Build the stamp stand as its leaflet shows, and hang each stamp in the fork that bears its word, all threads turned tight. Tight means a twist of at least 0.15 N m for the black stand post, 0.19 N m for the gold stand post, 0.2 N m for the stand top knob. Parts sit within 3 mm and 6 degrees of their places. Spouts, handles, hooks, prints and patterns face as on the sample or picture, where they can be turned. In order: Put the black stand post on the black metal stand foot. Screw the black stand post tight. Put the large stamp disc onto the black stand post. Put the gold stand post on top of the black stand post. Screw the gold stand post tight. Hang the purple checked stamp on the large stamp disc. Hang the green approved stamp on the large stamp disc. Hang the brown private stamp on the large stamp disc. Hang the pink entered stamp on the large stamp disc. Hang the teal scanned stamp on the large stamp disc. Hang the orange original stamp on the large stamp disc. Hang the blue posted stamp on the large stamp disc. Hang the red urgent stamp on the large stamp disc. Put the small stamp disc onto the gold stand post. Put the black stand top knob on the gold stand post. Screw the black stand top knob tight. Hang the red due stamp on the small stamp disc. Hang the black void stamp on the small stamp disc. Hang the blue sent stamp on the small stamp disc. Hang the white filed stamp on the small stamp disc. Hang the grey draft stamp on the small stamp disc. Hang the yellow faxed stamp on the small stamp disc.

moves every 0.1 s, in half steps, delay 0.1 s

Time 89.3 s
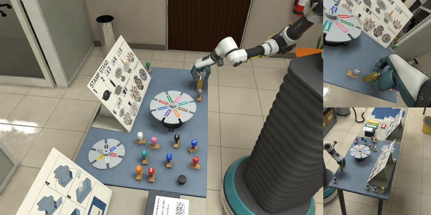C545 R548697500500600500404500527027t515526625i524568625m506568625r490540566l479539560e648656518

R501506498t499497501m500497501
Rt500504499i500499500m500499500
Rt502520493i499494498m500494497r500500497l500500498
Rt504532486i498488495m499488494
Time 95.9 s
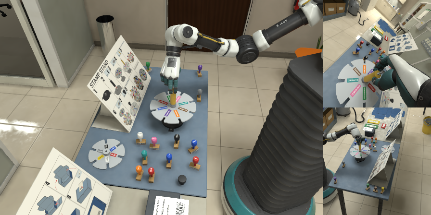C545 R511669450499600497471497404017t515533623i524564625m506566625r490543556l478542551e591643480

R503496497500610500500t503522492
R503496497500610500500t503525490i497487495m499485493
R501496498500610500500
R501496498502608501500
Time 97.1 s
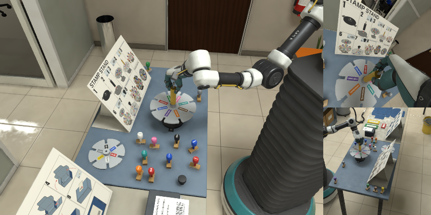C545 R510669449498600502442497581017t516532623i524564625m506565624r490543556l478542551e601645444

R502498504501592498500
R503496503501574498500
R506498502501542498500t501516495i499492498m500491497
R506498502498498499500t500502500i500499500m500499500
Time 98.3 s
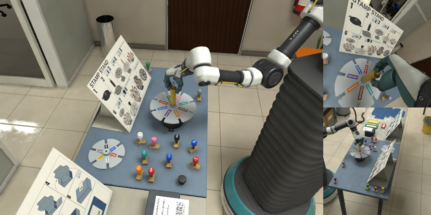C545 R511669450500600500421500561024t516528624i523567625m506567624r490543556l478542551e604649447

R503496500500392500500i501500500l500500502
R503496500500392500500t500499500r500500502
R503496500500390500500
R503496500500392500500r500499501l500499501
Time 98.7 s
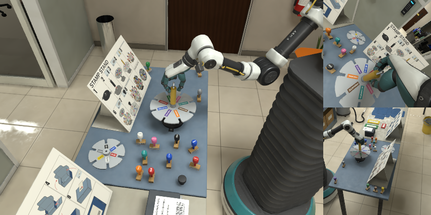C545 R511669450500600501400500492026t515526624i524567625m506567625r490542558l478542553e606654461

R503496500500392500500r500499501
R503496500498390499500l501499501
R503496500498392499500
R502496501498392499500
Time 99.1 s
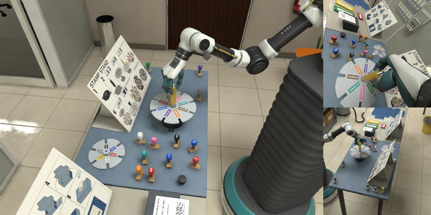C545 R511669450500600501433501426027t515526624i524567625m506567625r490541560l478540554e598650476

R502496501498394499500
R502494501498402499500
R502494501500410500500
R503496500500424500500
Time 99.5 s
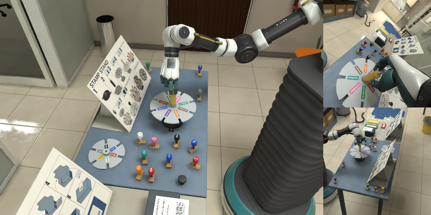C545 R510669450500600500497500400027t515526624i524567625m506568625r490541560l478540554e585636477

R504496498500440500500
R504496498500464500500
Rm500499499
Rm500500499r500500501l500500501
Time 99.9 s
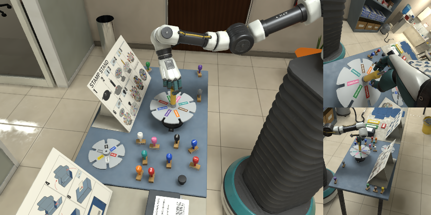C545 R510669450500600500539500408027t515526624i524567625m506568625r490541560l478540554e576621470

hold
hold
R504494498502520501500t500504500i500496500m501502501r500499505l501499504
R504494498502544501500
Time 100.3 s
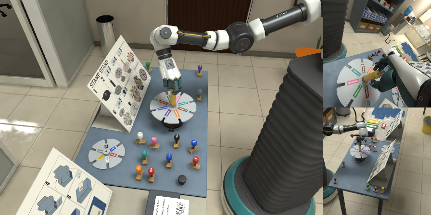C545 R510669450500600500540500408027t515526624i524567625m506568624r490541561l478540555e576620470

R506496500500568500500t500504500i499500500r500499504
R506496500500582500500t499500500i499499500m500499500l500500501
R504496498500594500500t500510497i499494498m499494498r500500499l500500499
R504496498499604502500t502520493i499488496m499489496r500500497l500500497
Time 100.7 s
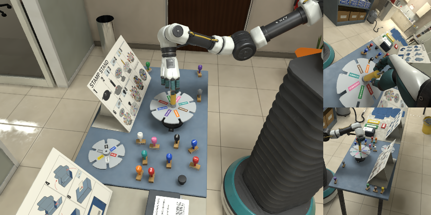C545 R510669450500600501500501400023t515530624i524566626m507570625r490540566l479539559e584635476

R503496497499608502500t504528488i498483494m499486494
R503496497499610502500t503521492i498487496m500490496r500500497l501501497
R503496497500608500500t502519493r500500497
R503496497500608500500t502518494i497488497m500491497r500500497l501501498
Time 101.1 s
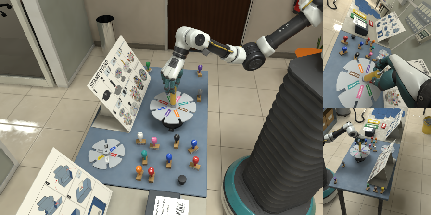C545 R511669450500600500434500425017t515533623i525564625m506567624r490540563l479539556e598649477

R501496498500610500500r500500497l500500498
R501496498500608500500t502520493i497488496l500500498
R500496500503608500500r500501497l500500498
R502496501503610500500t502518493i498489496m500492497
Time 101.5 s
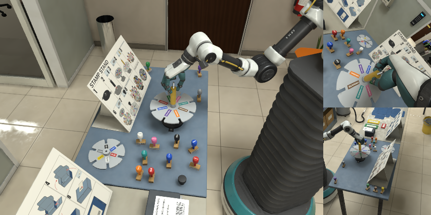C545 R511669449500600499401500489018t515533623i524564625m506566624r491540559l479540553e606654462

R502496501503610500500t502518494r499501498l500501499
R502498501503608500500r499501499
R502496501503608500500t502519493l500501499
R502496501500608500500r500502499
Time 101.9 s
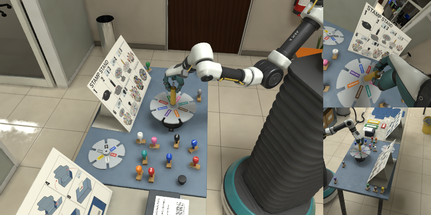C545 R510669449501600499419501559018t515532623i524564625m506566624r490541557l479541552e604649448

R502496504500606500500t503522491i498487496m499490496
R503496503500604500500t503525489i498486495m499489496
R505496504501590498500t503527489i497485495
R505496504501570498500t502523491i497487496m500491497
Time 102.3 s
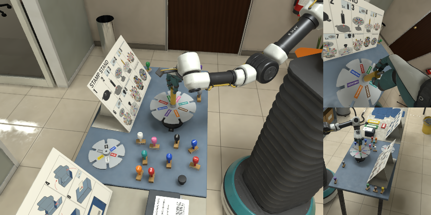C545 R510669449500600499478501598017t515532623i524564625m506566624r490543556l478542551e593636442

R505496504501526498500t501510497i499495499m500496499
R506496502500480500500t500499500i501501500m500501500
R507498501498440499500t500498500i501503500m500503500
R507498501498414499500t499498500
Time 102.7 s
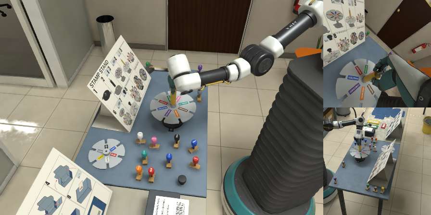C545 R510669449500600500501500600019t516531624i524564625m506566625r490543556l478542551e588629442

R506498500500398500500m500501500
R503498500499392502500m500498500
R503498500502390501500
R504496501502392501500
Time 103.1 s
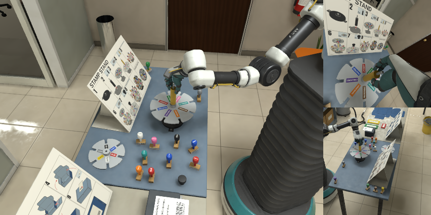C545 R511669449501600499441501580024t515528624i525567625m506568624r490543556l478542551e600644445

R504496501502392501500
R503496500499392502500
R503496500500390500500
R503496500500392500500
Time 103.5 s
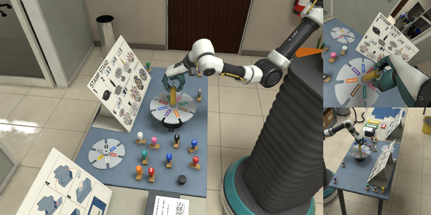C545 R511669450501600500402501519023t515528624i525567625m506566624r490543556l478542551e607653455

R503496500500392500500
R503496500500392500500
R503496500498392499500
R503496500498390499500
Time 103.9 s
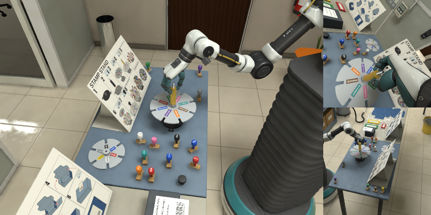C545 R511669450500600501415501448023t515528624i525567625m506566625r490543556l478542551e602653471

R503496503498392499500
R502496501498392499500
R503496500498396499500
R503496500500404500500m500500499
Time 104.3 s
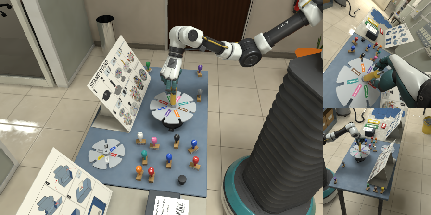C545 R510670450500600501473501404023t515528624i525567625m506567625r490543556l478542551e590642478

R503494500500416500500
R503494500500432500500
R504494498500454500500
R504496498500478500500
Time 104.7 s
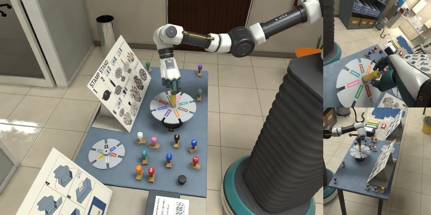C545 R510669450500600500531500405023t515528624i525567625m505567624r490543556l478542551e578625472

hold
hold
R504496498502504501500t500499500i499499500m501503501r500499502l500499502
R504496498502520501500t500502501i499495500r500497510l500497509
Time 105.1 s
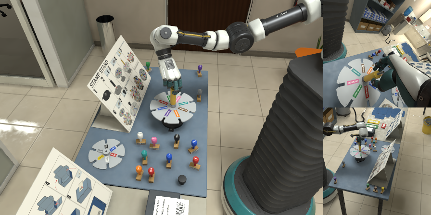C545 R510669450500600500540500408023t515528624i525567625m505567624r490543556l478542551e576620470

R504496498500542500500
R504496501500564500500t500503501i499500500m500501501
R504496501500580500500t501510497i499495498m500495499r500501501l501501500
R504498498499592502500t502521492i498489496m499489496r500500497l501501498
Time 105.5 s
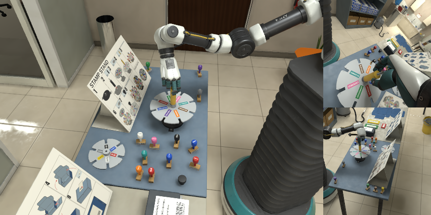C545 R510669450500600501516501401023t515530625i524565626m506570625r490540565l478538559e581630474

R503496497499602502500t502523491i498486496m499488496r500500497l501501497
R503496497500606500500t502518493i498488496m500491497r500500497
R501496496500608500500t502519493i498487496r500500497l501500498
R501496496500608500500r500500497l500500498
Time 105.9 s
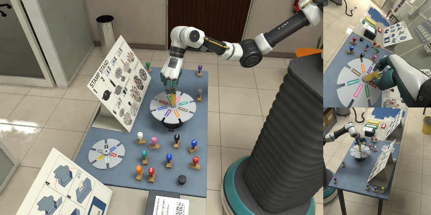C545 R511669450500600501451501413017t515533623i524564625m506567624r490540562l479540557e594646478

R501496498500610500500t502523490i497487495m500490496r500500497l500500498
R501496498500610500500t503526489i497485495m499488496r500500497l500500498
R500496500502608501500l500501498
R500496500503608500500t503526489r500501498l500501498
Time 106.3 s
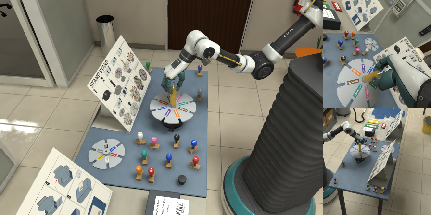C545 R511670449501600499405501469017t515533623i524564625m506567624r490540559l479540554e604654466

R502496501503610500500t502523490i498487495m500490496l500501498
R502496501503610500500t502524490
R502496501503608500500t501517494i498490497m500494498r499501499l500501499
R503494503503588500500t501518493m500493497
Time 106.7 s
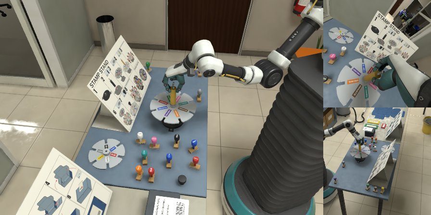C545 R511670449501600499409501541017t515533623i525563625m506566624r490541557l478541552e606651451

R503494503502562501500t502521491i497488496m500492496r500501499
R503496503500544500500t502525490i497486495m500490496r500502499
R505496504500538500500t502527489i497485495m500489496
R505494504500536500500
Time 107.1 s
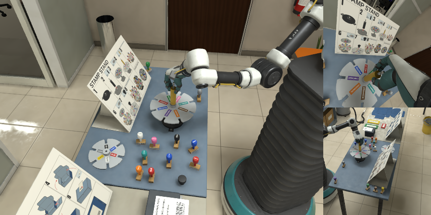C545 R510670449500600500439500579017t515532623i524563625m506566624r490542556l478542551e601645445

R505494504501536498500
R505496504501554498500
R503496503498578499500
R505496504498582499500
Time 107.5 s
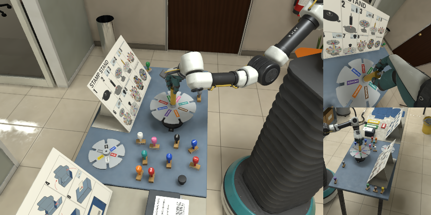C545 R510670449500600500463500593017t515532623i524563625m506566624r490543556l478542551e596640443

R505496504500570500500t502524490i498487495m499491496
R506496502501530498500t501511496i499494498m500496498
R507496504500486497500t500499500i500501500m500501500
R507496501498442499500t500498500i500503500m501503500
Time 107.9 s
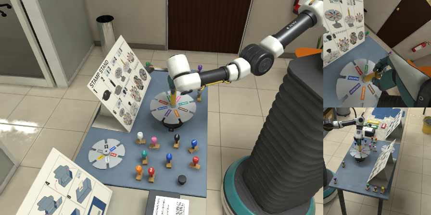C545 R510670449500600500506500600018t515531623i524563625m506566624r490543556l478542551e587627442

R507496501500416500500t500498500i500504500m500504500
R508498499500400500500m500502500
R506498500500394500500t499500500m500498500
R503498500500392500500
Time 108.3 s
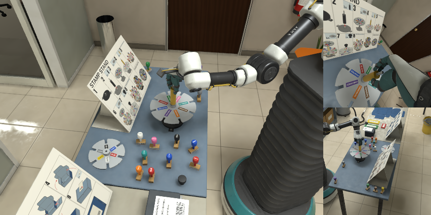C545 R510669449500600500458500591025t516528624i524567625m506569624r490543556l478542551e597641443

R503498500500390500500
R503496500502392501500t500499500r500499501l500500501
R504496501500390503500t500498500i500501500m500501501r500498504l501498502
R504496501499390502500l501498503
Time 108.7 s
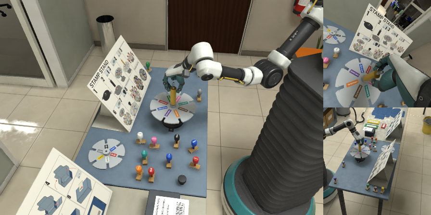C545 R511670449501600500408501539024t515528624i524567625m506567624r490543556l478542551e606651451

R503496500500390500500t500498500l500499502
R503496500500392500500m500501500r500500502l500500502
R503496500500392500500
R503496500500392500500r500500502l500500502
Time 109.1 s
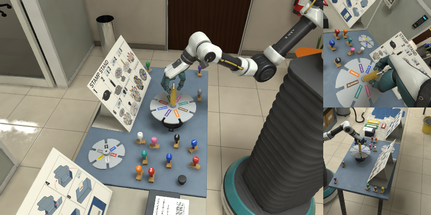C545 R511670450500600501406500466027t515526624i524568625m507568625r490541560l478540554e604654467

R503496500498392499500r500500502
R502496501498392499500r500500502l500500502
R502496501498392499500r500500502
R502496501498396499500r500500502l501500502
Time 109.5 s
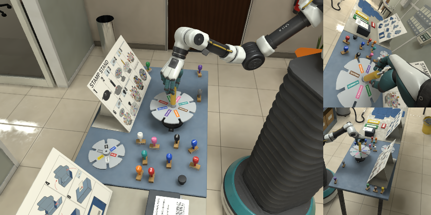C545 R511670450500600501453501412028t515525624i524568625m507568625r490541562l478540556e594646478

R502496501500404500500r500500502
R501494498500416500500
R503494497500430500500r500499501l500499501
R504494498500450500500r500499501
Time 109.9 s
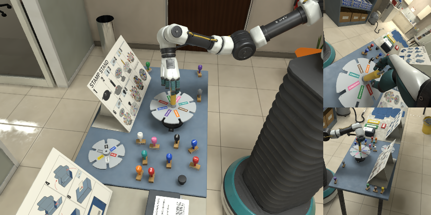C545 R510670450500600500517500402028t515525624i524568625m507569625r490541565l479540558e581630474

R506496500500474500500
hold
hold
R503494500502500501500
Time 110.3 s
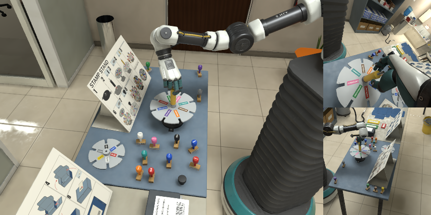C545 R510670450500600500540500408028t515525624i524568625m507569625r490540566l478539559e576621470

hold
R503496497
hold
R504496498500502500500t500503500i499496500m500496500
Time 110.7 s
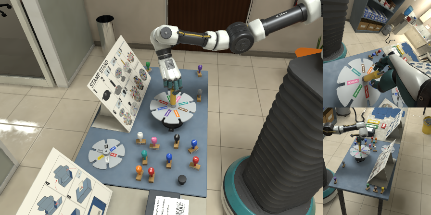C545 R510669450500600500540500408028t515525624i524568625m507569625r490540566l478539559e576621470

R504496498500520500500
R506498500500540500500i500496500m500496500
R504498501500562500500t500503500i500501500m500501500
R504496501500578500500
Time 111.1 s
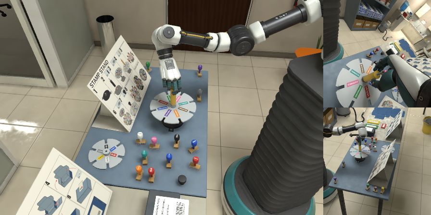C545 R510669450500600500528500404022t515528624i524565625m507566625r490540566l478539559e578626472

R506496500500590500500t500503501
R505498497500600500500t500505499i499496499m500495499
R504498495500606500500t502516494i499489497m499489496r500500498l501501498
R504496495499608502500t503526489i498484496m499484494r500500497
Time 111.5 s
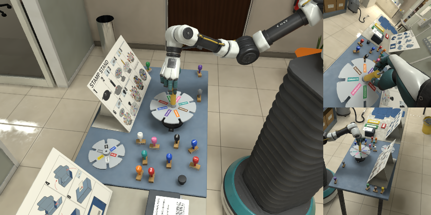C545 R511670450500600501470501405021t515531624i524567625m507568625r490540566l478539559e591642478

R503496497499608502500t504528488i498485495m499485493r500500497l501501497
R503496497500608500500t504528488i498485495m499484494r500500497
R503496497501608498500r500500497l500500498
R501496498501610498500i497485495r500500497l500500498
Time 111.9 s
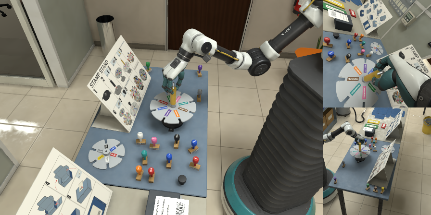C545 R511670450500600500413500450017t515532623i524564625m506565625r490540562l479540556e603653471

R501496498503610500500r500500497l500500498
R501496498503608500500t503526489i497486495m500486494l500501498
R502496501503608500500t503525490i498487495r500501498l500501498
R502496501502610501500t503523491i498487496m500487495r500501498l500501498
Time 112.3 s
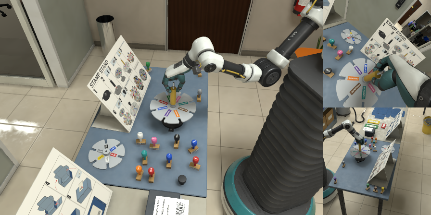C545 R511670449501600499402501522017t515532623i524564625m505565625r490540559l479540553e607653454

R502496501502608501500i497488496m500488495
R502496501500610500500t502522492r499501499l500501499
R502496501501606498500t501521492
R502496501501604498500i498488497m500489496r500501499
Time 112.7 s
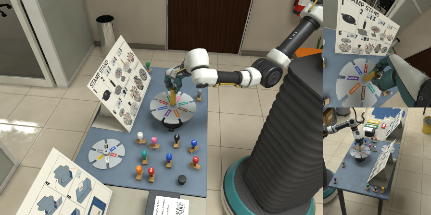C545 R510670449500600499443501582017t516532624i524564625m506565625r490541557l478542551e600644445

R504496501500592500500r500502499
R504496501500574500500t502522492r500501499
R504496501500534500500t501511497i499495498m500495498
R504496501500488500500t501500500i500501500m500501500r500499501
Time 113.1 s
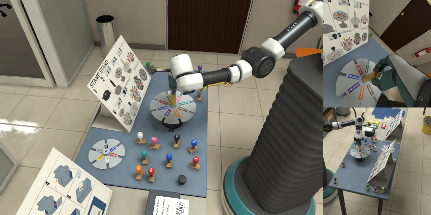C545 R510670449500600500502500600017t515531624i524563625m506565625r490543556l478542551e588629442

R506498500498446499500t500498500i500503500m500503500
R506498500498418499500t500497500i500504500m500504500
R506498500500402500500
R504498498499394502500i500501500m500501500
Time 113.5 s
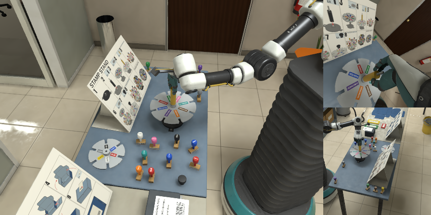C545 R510670449501600500476501597024t516528624i524566625m506567625r490542557l478542551e593636443

R504496498500392503500t499499500r500499501l500499501
R503496500502392501500t499498500i500501500r500499502l500500503
R504496501502392501500r500499506l500499504
R503496500500392500500m501500500
